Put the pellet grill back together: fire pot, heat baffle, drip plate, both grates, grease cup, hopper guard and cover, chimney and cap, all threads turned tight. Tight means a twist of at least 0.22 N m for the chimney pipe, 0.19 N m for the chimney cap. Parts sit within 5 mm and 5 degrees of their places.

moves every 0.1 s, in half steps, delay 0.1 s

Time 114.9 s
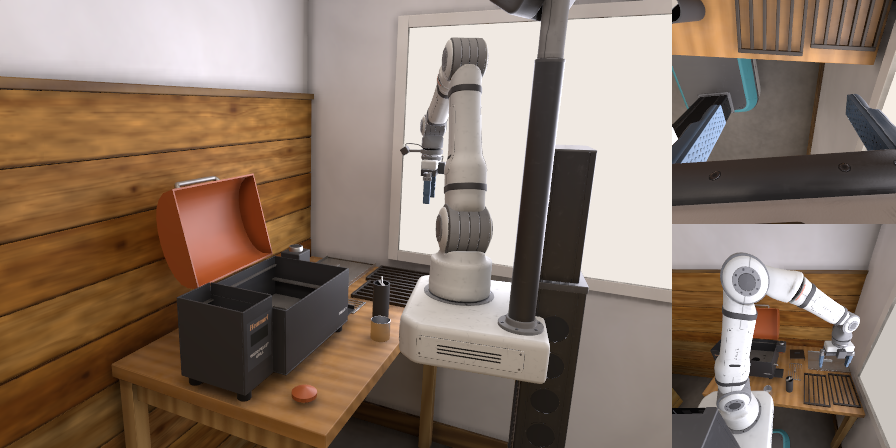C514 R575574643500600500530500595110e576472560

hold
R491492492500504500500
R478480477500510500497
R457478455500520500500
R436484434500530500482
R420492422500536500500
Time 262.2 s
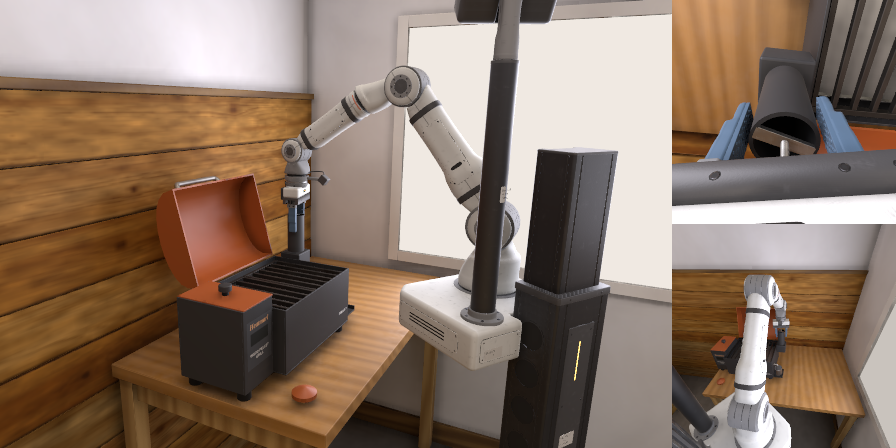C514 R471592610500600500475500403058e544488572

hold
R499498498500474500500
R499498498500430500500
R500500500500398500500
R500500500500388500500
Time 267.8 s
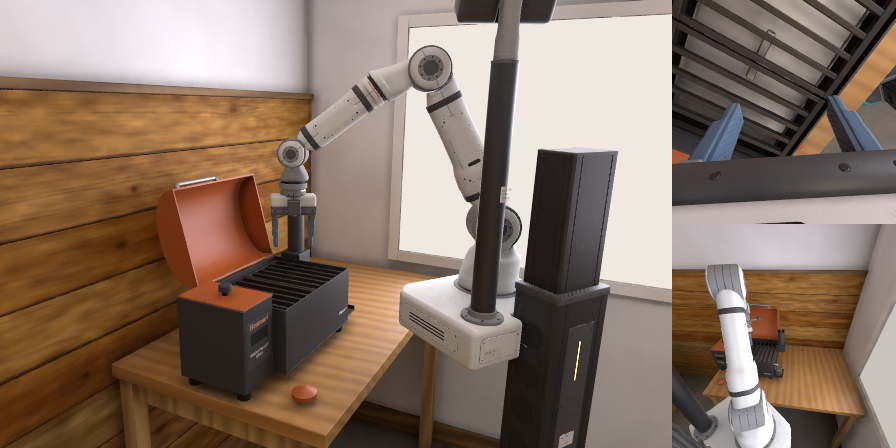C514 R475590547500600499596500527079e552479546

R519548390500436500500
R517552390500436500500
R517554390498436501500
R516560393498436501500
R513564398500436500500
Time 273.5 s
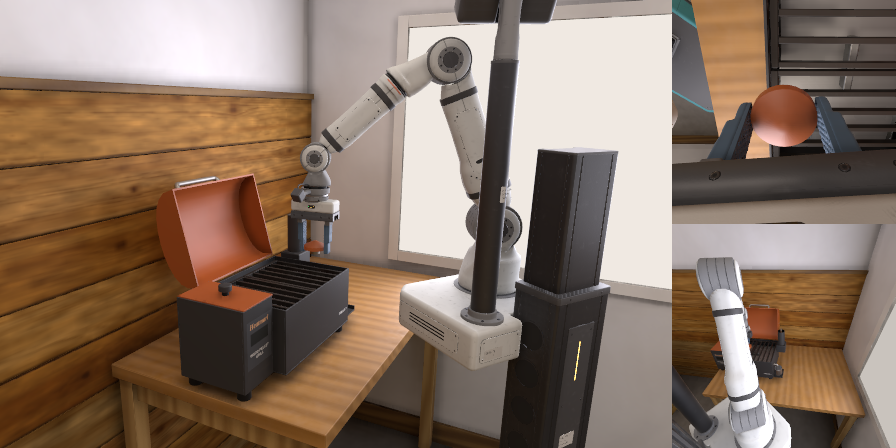C514 R486588554500600499403500523054e562475548

R471460618502436499500
R469462618502436501500
R468462616502436501500
R468462616502436499500
R468464614502436499500
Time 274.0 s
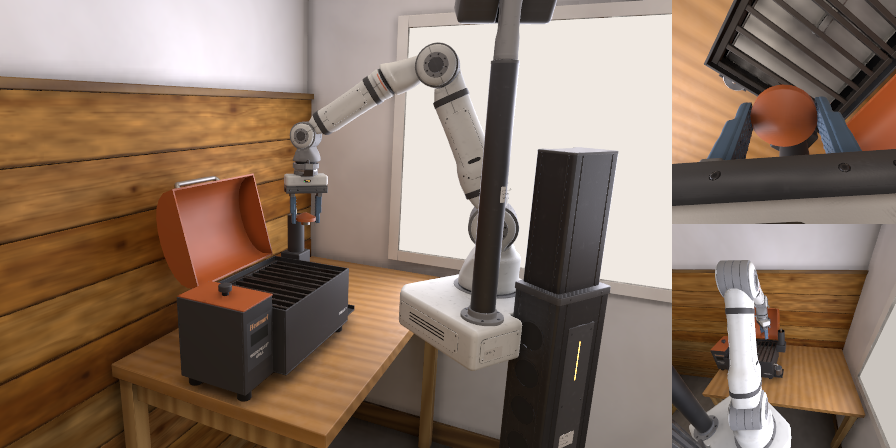C514 R478577584500600499406500465054e558478558

R469464610501438502500
R475470595501446502500
R480478579502454499500
R485492555502468499500
R490500535500480500500
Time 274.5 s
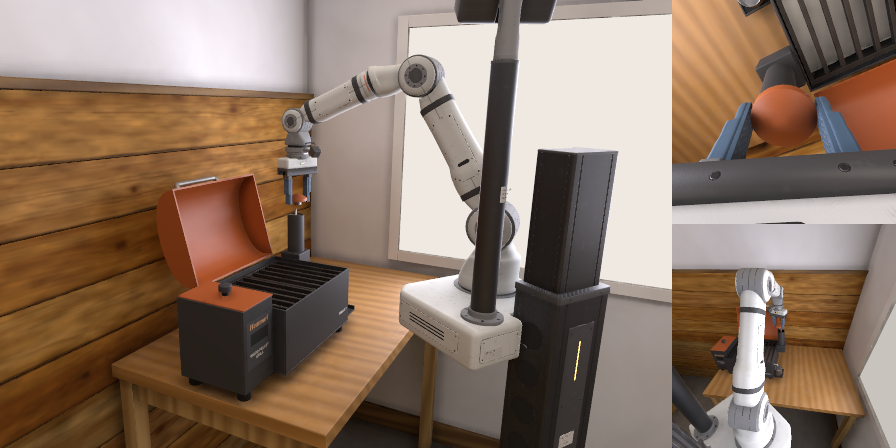C514 R471571608501600499432500427054e551483568

R497502518501490502500
hold
R499500498
hold
hold
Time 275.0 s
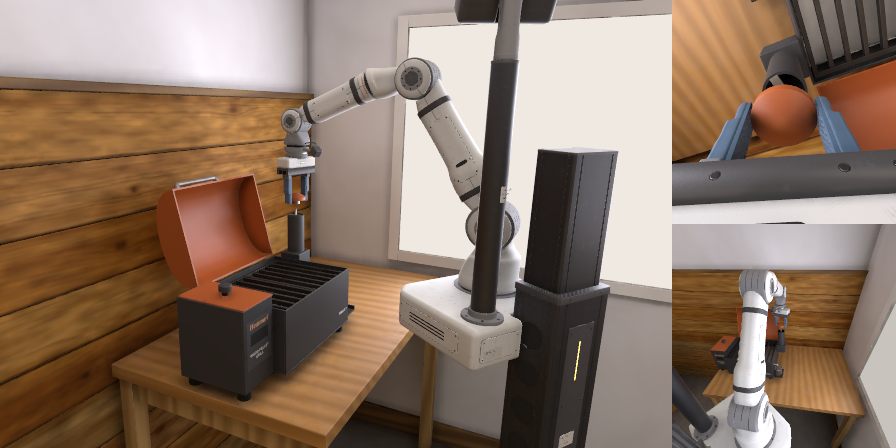C514 R471571610500600500435500424054e550484569

hold
R502502499499500498500
R500508500
R500514500
R500516500
R502518499
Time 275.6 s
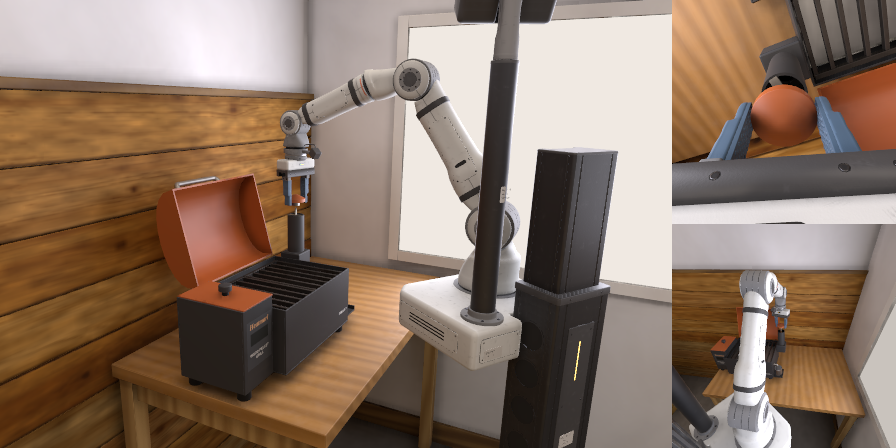C514 R471573610501600499435500424054e549484570

R500518500
R500512500
hold
R501500502500500500500
hold
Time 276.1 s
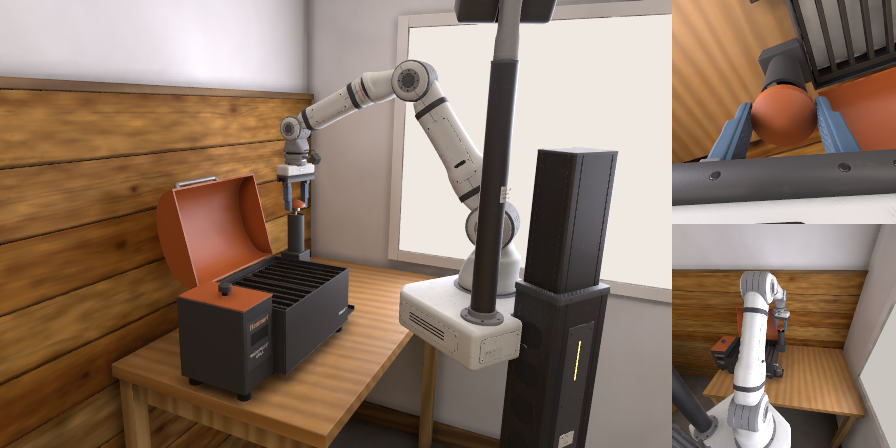C514 R471576610501600500435500424054e548485570

R501500502500508500500
R500502500500548500500
R500502500500594500500
R501502502500616500500
R501502502500622500500
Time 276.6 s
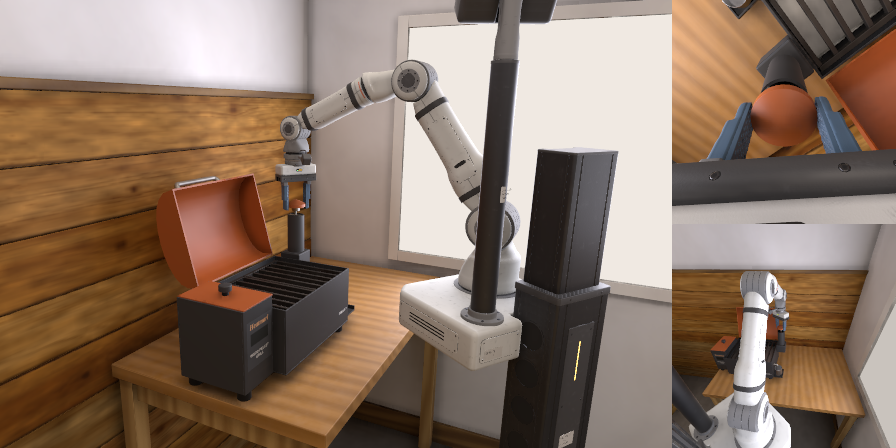C514 R470576610501600499404500470054e548485570

R502502501500622500500
R502502501500622500500
R502502501500622500500
R502502501500622500500
R504502501500622500500
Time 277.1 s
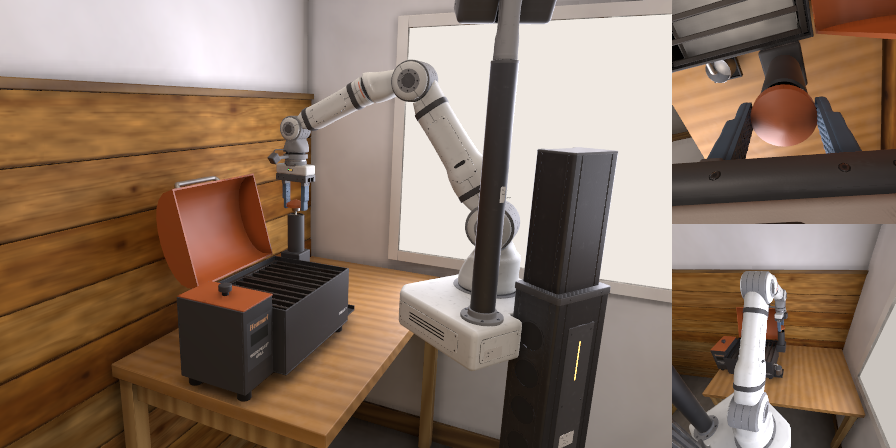C514 R470576610500600499432500573054e548485570

R504502501500622500500
R504502501500622500500
R504502501500622500500
R504502501500622500500
R506502498500622500500
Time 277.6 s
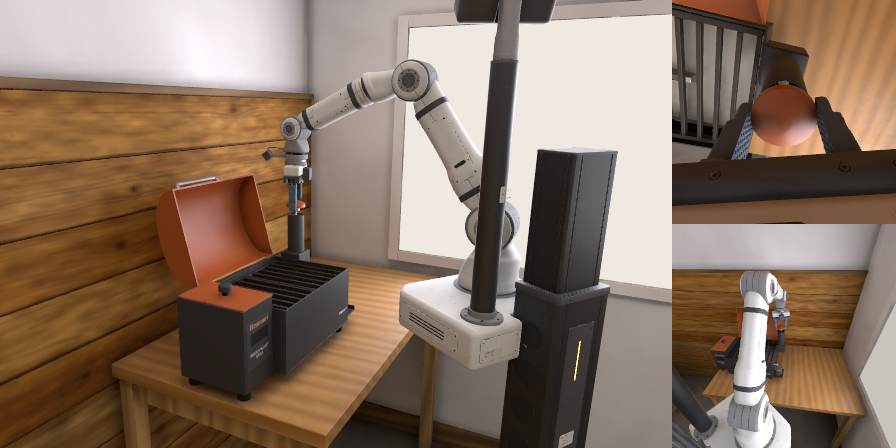C514 R470576610499600500536500593054e549485570

R506502498500622500500
R506502498499622498500
R503502497499620498500
R503502497500620500500
R503502497500622500500
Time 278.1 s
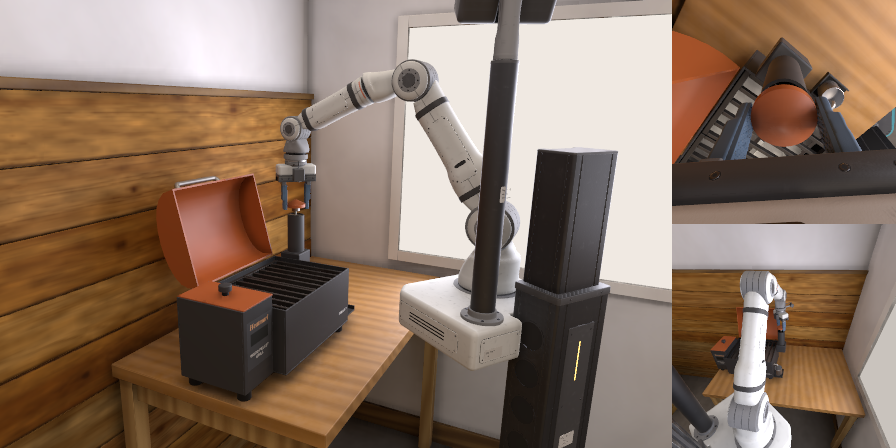C514 R470576610500600501600500510054e549485570

R503502497500622500500
R503502497500622500500
R501502498500622500500
R501502498500622500500
R501502498501622502500
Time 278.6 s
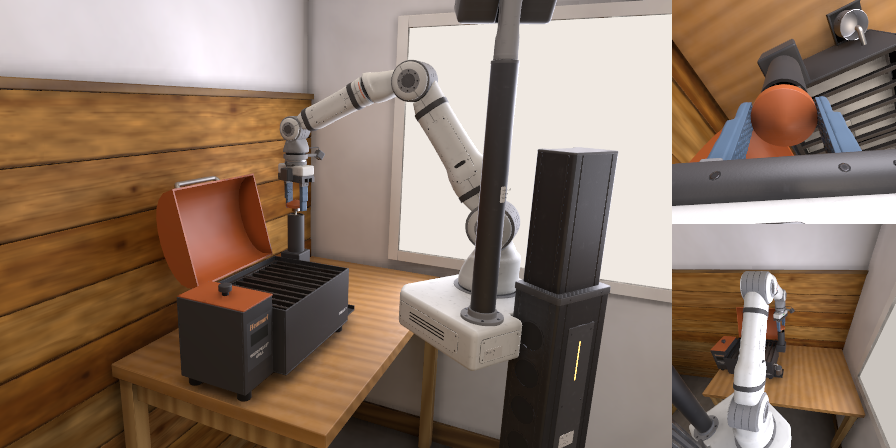C514 R471576610501600501552500415054e548485570

R499502498501620502500
R499502498500612500510
R499502498500572500500
hold
R500500500
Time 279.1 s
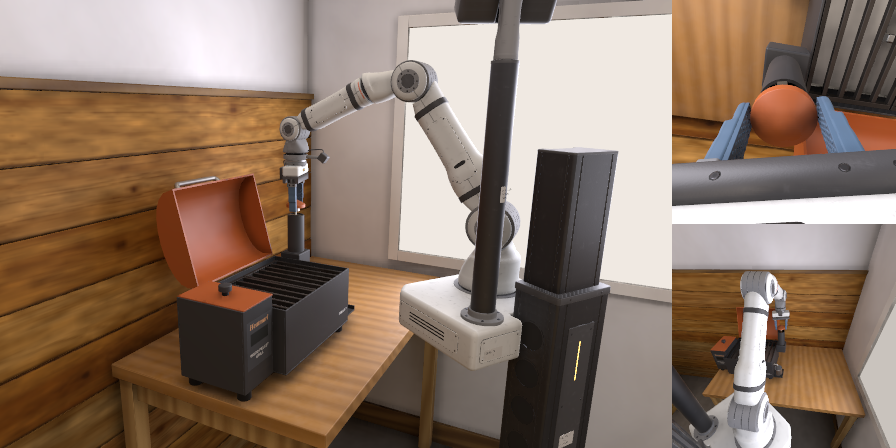C514 R471577610501600500479500402064e548485570

R500498500500492500500
R500498500500452500500
R500500500500406500500
R500500500500384500500
R500500500500380500500
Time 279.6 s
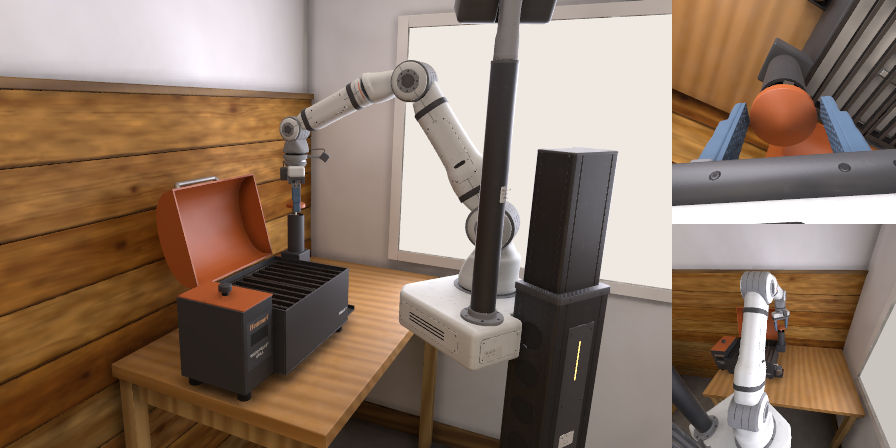C514 R471577610501600500535500406064e548485570

R500500500500380500500
R500500500500380500500
R500500500500380500500
R500500500500380500500
R500498500500382500500
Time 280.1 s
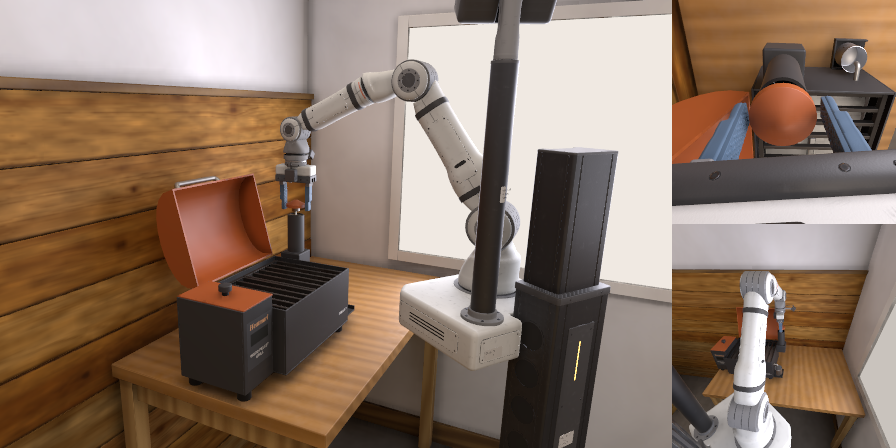C514 R471577610500600501599500489064e548485570

R500498500500382500500
R500500500499380498500
R500500500499380498500
R500500500500380500500
R502500499500380500500
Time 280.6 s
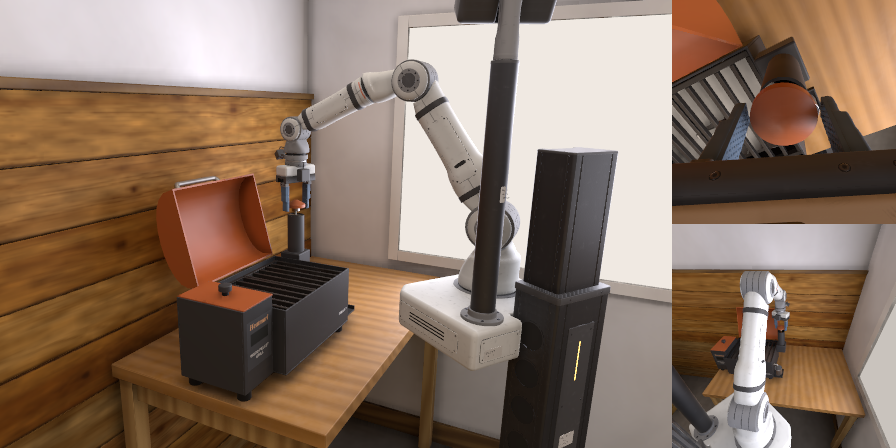C514 R470577610500600500563500577064e548485570

R502498499500380500500
R500498500500380500500
R500500500500380500500
R500500500499380498500
R500500500499380498500
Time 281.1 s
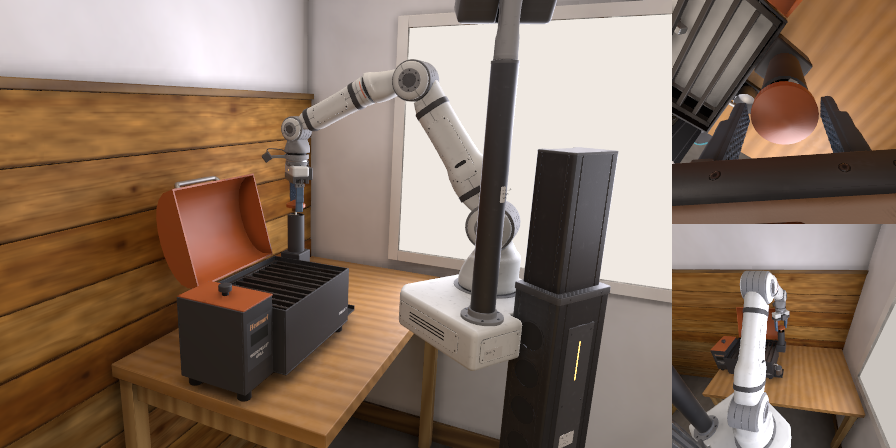C514 R471577610500600499449500586064e548485570

R500500500500380500500
R501500498500380500500
R501500498500380500500
R500500500500380500500
R501500502500380500500
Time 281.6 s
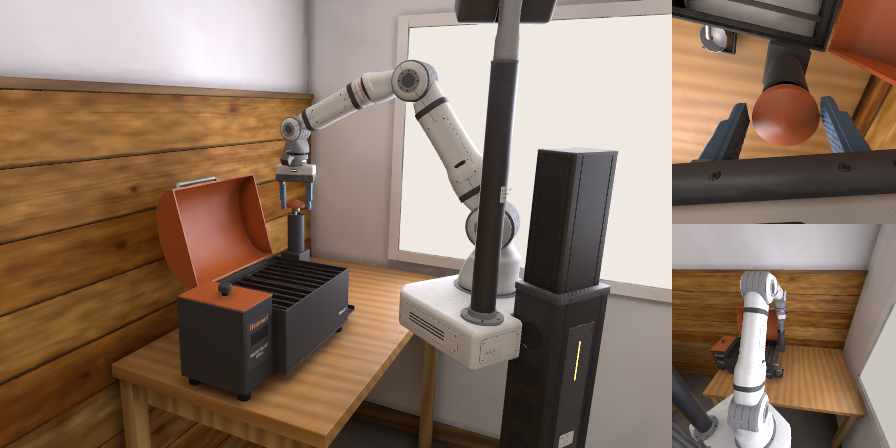C514 R471577610501600499400501493064e548485570

R500500500500380500500
R500500500500390500500
R500500500500430500500
R500498500500474500500
hold
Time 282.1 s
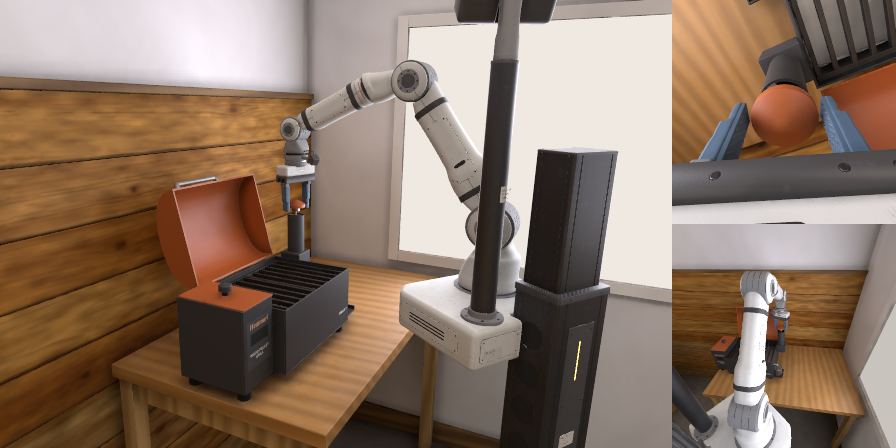C514 R471577610501600500433501426064e548485570

hold
R500500500500500500460
R500500500500500500460
R502500499500500500460
R502500499500500500460
R502500499500500500460
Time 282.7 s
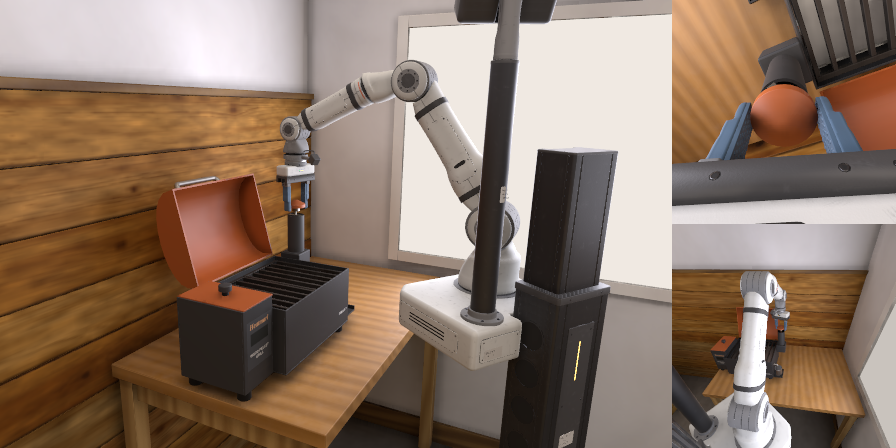C514 R471577610501600500433501426054e548485570

R502500499500500500490
R502500499500508500490
R500500500500550500490
R500500500500594500500
R502500499500616500500
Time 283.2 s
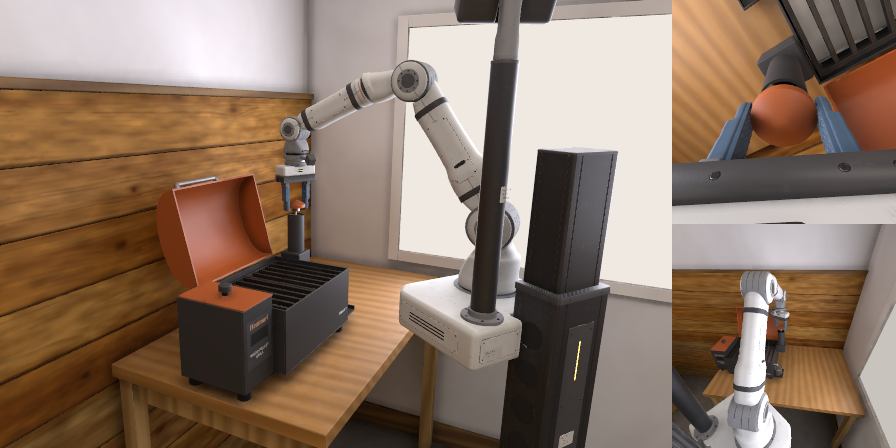C514 R470577610501600500411501454054e548485570

R502500501500620500500
R502500501500622500500
R502500501500622500500
R502500501500620500500
R502500501500620500500
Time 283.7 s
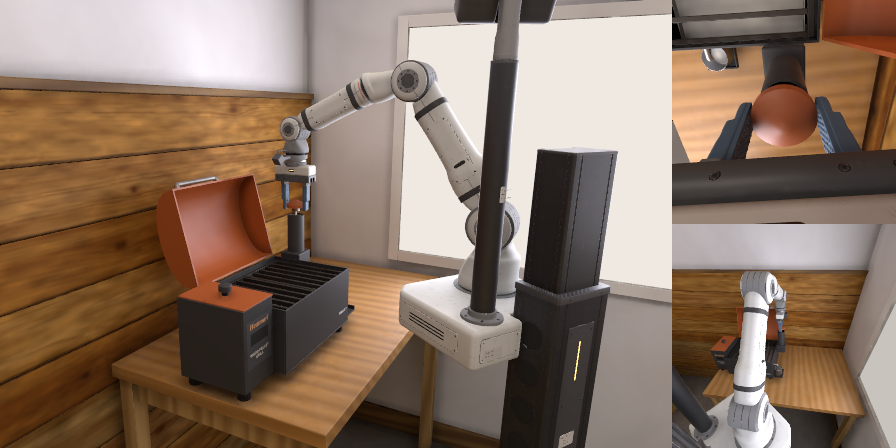C514 R470577610500600499419501559054e548485570

R502500501500620500500
R504500501502622499500
R504500501502622499500
R504500501502620499500
R504500499502620499500
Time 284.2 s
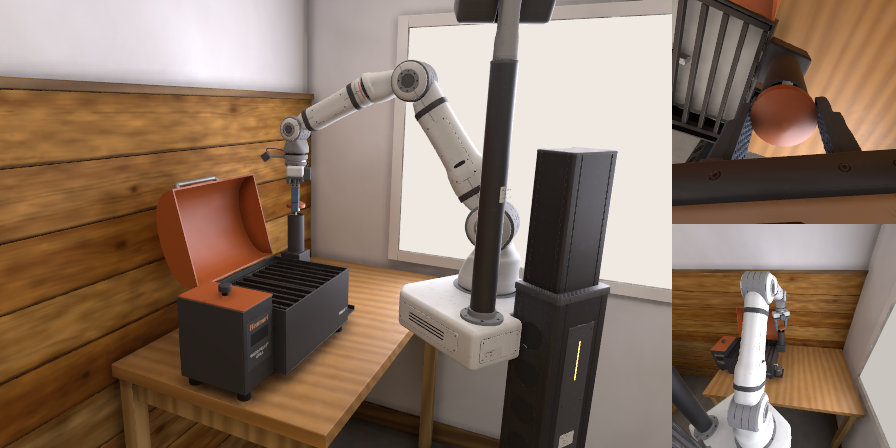C514 R470577610500600499518501598054e548485570

R504500499502620499500
R504500499502620499500
R504500499502620499500
R504500499502622499500
R503500497502622499500
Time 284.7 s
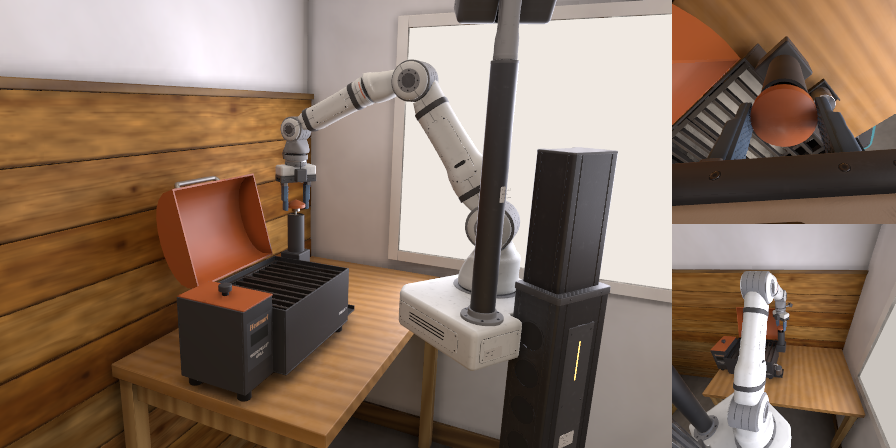C514 R470577610499600501596500527054e549485570

R503500497500620500500
R503500497500620500500
R501500498499620498500
R501500498500620500500
R501500498500620500500
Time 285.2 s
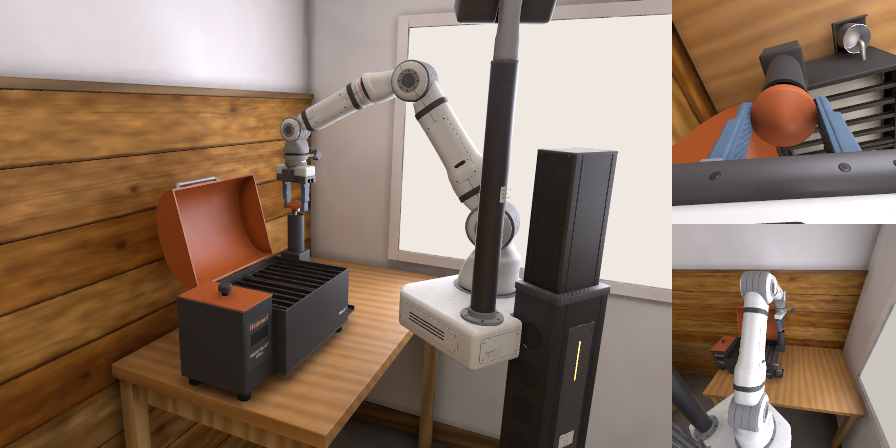C514 R471577610501600501567500426054e548485570

R501500498500620500500
R501500498500622500500
R501500498500614500510
R500500500500572500500
hold
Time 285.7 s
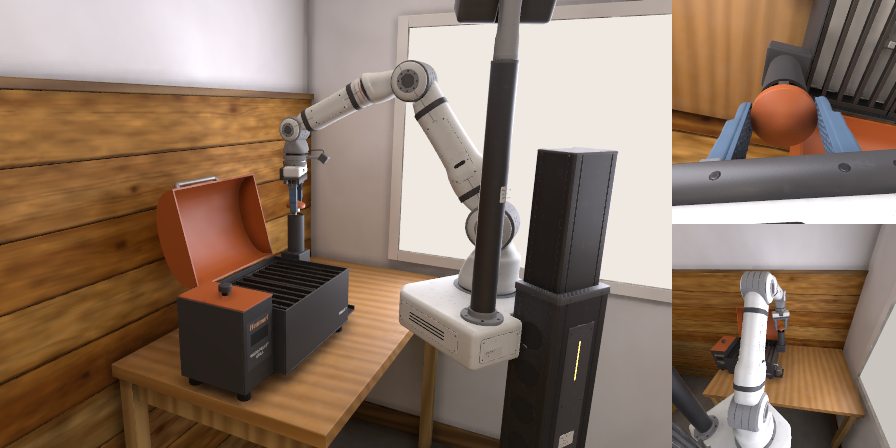C514 R471577610502600500477501403062e548485570

R500500500
R500500500500492500500
R500498500500450500500
R500498500500406500500
R500500500500384500500
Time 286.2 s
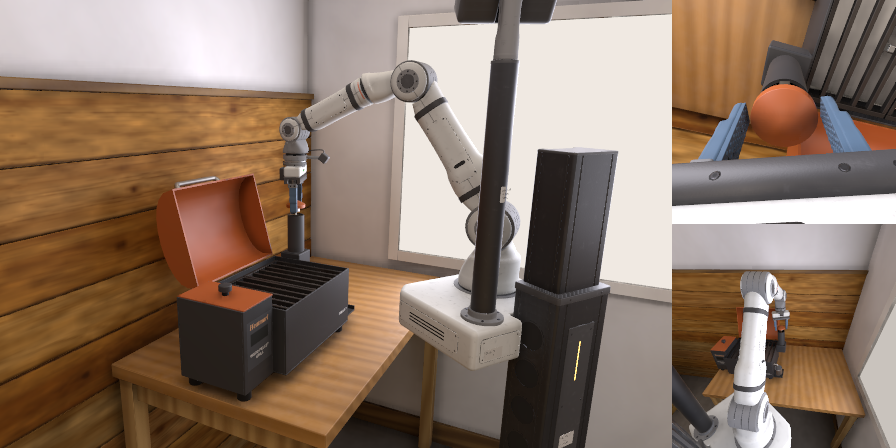C514 R471577610501600501510500401064e548485570

R502500499500382500500
R500500500500380500500
R500498500500380500500
R500500500500380500500
R500500500499380498500
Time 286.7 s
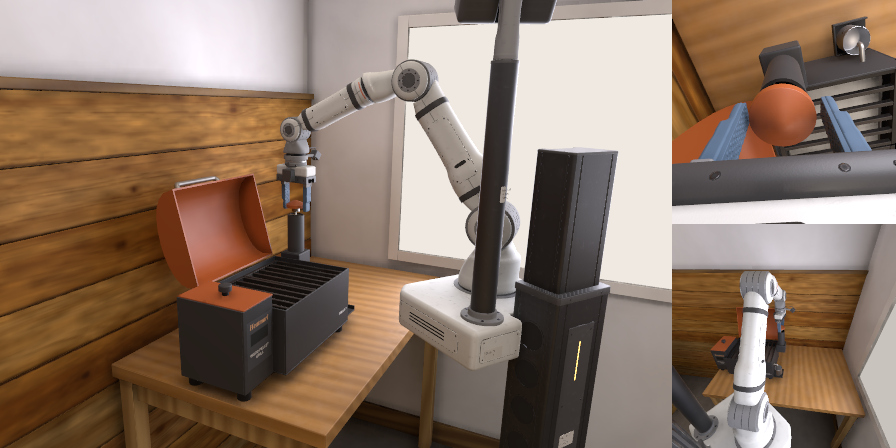C514 R471577610500600501593500464064e548485570

R500500500499380498500
R500498500500380500500
R500498500500380500500
R500498500500380500500
R500500500499380498500
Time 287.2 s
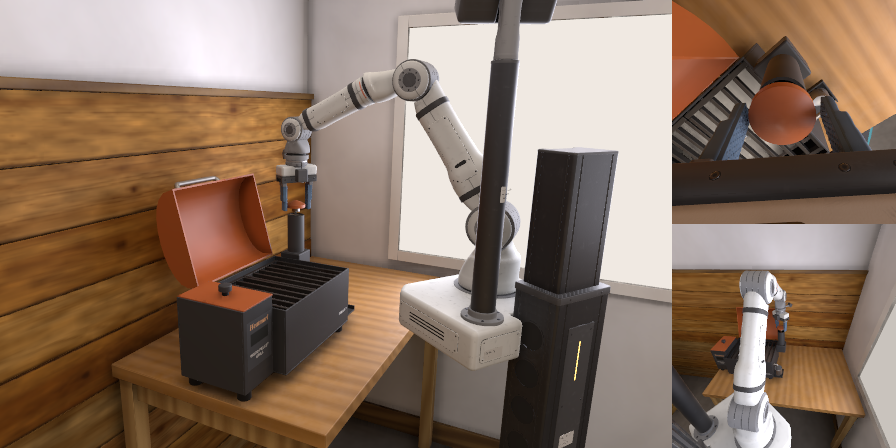C514 R471577610499600501573500568064e549485570

R500500500499382498500
R499500498500382500500
R499500498500380500500
R502500499500380500500
R500500500499380498500
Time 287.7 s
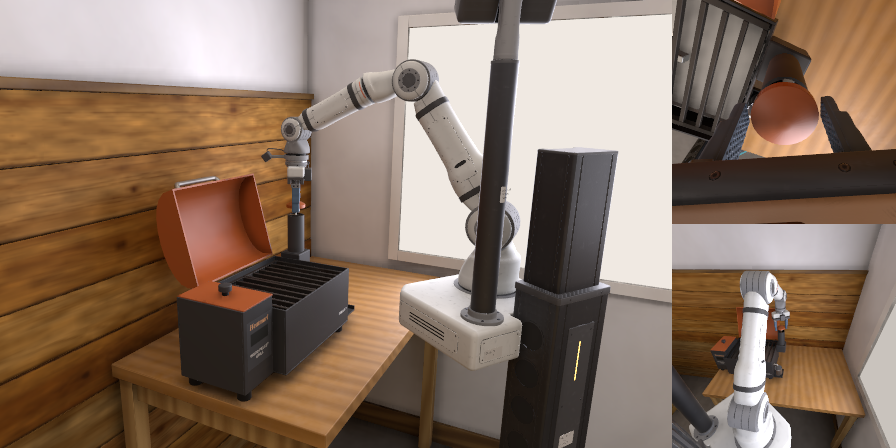C514 R471577610500600500473500596064e549485570

R500500500499380498500
R500500500500380500500
R502500499500380500500
R502498499500380500500
R500500500500380500500
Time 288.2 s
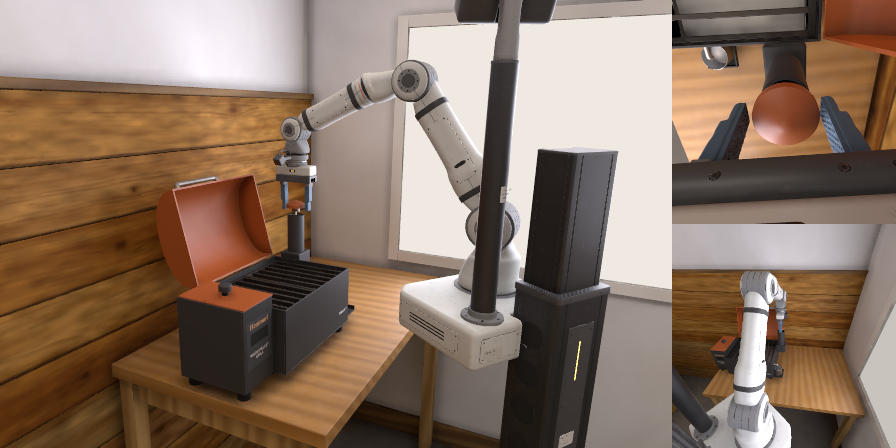C514 R471577610501600500402501518064e548485570

R500500500500380500500
R500500500500380500500
R500500500500388500500
R500500500500430500500
R500500500500474500500
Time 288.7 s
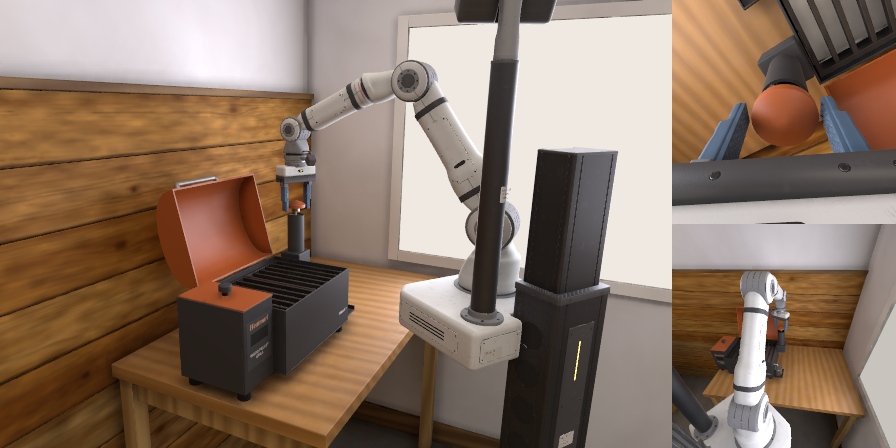C514 R471577610501600500427501432064e548485570

hold
hold
R500498500500502500460
R502498499500500500460
R502500499500500500460
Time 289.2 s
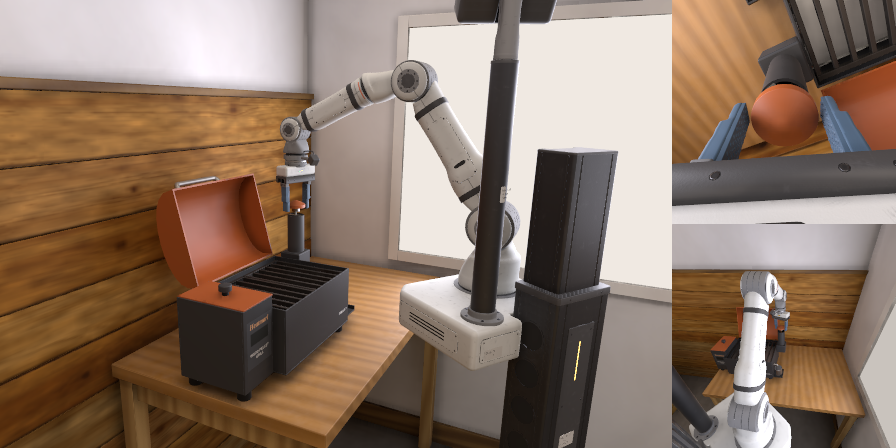C514 R471577610501600500430501428064e548485570

R500500500
R500500500500500500460
R501500502500500500490
R501500502500508500490
R501500502500550500490
